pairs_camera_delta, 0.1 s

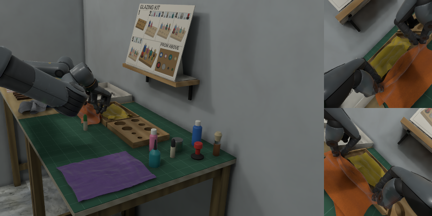R -289 10 1416, -5 95 32, 69 -20 70, 0, tips 17 33 123, 24 48 124, 6 44 123, -14 43 56. L -384 -30 1557, -6 95 32, -92 7 -38, 0, tips 16 -35 125, 24 -51 125, 6 -52 126, -14 -43 56. Base. Camera 531, 5 -95 -32

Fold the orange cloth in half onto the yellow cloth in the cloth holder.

R: position x=+1 y=+1 z=+1 rotation rx=+0.1 ry=+0.0 rz=+0.0 thumb thumb_x=+5 thumb_y=+40 thumb_z=-20 index index_x=-2 index_y=-21 index_z=-11 middle middle_x=+0 middle_y=-15 middle_z=-10 ring ring_x=+0 ring_y=+0 ring_z=+0 | L: position x=+1 y=+1 z=+1 rotation rx=+0.1 ry=+0.0 rz=-0.1 thumb thumb_x=+6 thumb_y=-44 thumb_z=-24 index index_x=-2 index_y=+22 index_z=-11 middle middle_x=+0 middle_y=+22 middle_z=-14 ring ring_x=+0 ring_y=+0 ring_z=+0 | base forward=+0 left=+0 turn_left=+0.0
